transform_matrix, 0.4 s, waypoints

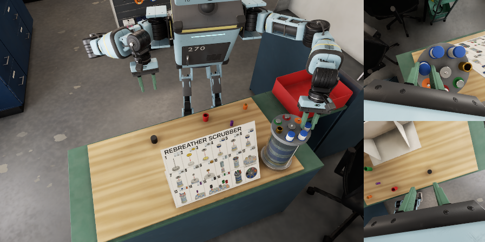R 451 -306 367, 25 3 -97, 13 -99 0, 44. L 685 331 290, 32 -9 -94, -27 -96 0, 25. Base. Camera 1232 -197 1084, -63 2 -78, 9 99 -5
right matrix: 0.959 0.130 0.251 0.451 0.126 -0.991 0.034 -0.306 0.254 -0.001 -0.967 0.367; gripper: 0.044
left matrix: 0.907 -0.267 0.325 0.685 -0.252 -0.964 -0.088 0.331 0.337 -0.002 -0.942 0.290; gripper: 0.025
base: 0.000 0.000 0.000

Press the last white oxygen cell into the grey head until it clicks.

right matrix: 0.958 0.130 0.254 0.451 0.125 -0.992 0.035 -0.307 0.256 -0.001 -0.967 0.367
left matrix: 0.909 -0.267 0.321 0.685 -0.251 -0.964 -0.090 0.330 0.334 0.001 -0.943 0.291; gripper: 0.043
